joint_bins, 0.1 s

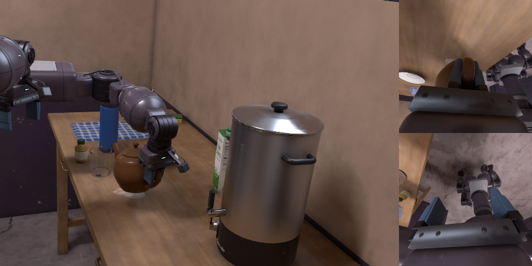R joints 129 36 -69 116 -70 91 -70, 452 83 1110, 0 0 -100, 0 -100 0, 94. L joints 98 63 -73 78 93 -95 9, 752 294 932, -16 9 -98, -47 -88 -1, 17. Torso joints 143. Camera 1237 -794 1506, -29 90 -33, 93 34 10

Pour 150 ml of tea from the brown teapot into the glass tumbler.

128 128 128 128 128 128 129 255 125 140 131 137 130 130 133 0 128
